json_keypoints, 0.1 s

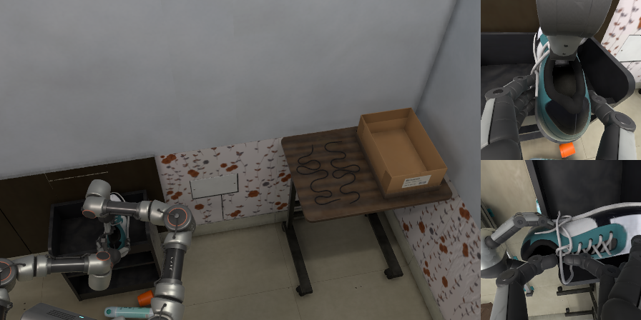R 636 -192 533, -2 0 -100, 94 -33 -2, 8, tips 0 -14 129, 23 103 129, 0 12 130, -23 100 132. L 603 -184 470, 84 -34 -43, -38 -93 -1, 75, tips 0 48 145, 23 -42 147, 0 -44 147, -23 -48 147. Base. Camera -541 -318 2212, 60 -22 -77, -36 -93 -2
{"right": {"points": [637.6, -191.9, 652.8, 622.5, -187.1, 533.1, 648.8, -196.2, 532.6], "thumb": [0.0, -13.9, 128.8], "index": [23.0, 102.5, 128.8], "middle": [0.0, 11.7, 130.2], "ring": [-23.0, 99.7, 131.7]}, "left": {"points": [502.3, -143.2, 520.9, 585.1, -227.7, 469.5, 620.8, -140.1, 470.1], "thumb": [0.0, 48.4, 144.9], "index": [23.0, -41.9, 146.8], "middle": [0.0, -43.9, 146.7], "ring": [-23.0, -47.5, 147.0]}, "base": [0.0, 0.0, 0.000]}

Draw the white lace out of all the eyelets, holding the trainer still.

{"right": {"points": [637.7, -191.8, 651.8, 626.1, -188.3, 532.0, 645.1, -194.9, 531.6], "thumb": [0.0, -8.9, 128.8], "index": [23.0, 102.2, 129.2], "middle": [0.0, 6.7, 130.2], "ring": [-23.0, 103.6, 127.9]}, "left": {"points": [503.0, -143.5, 520.7, 588.5, -221.2, 469.2, 618.8, -147.2, 469.8], "thumb": [0.0, 23.9, 142.0], "index": [23.0, -27.0, 145.5], "middle": [0.0, -28.7, 145.5], "ring": [-23.0, -35.1, 146.8]}, "base": [0.0, 0.1, 0.000]}
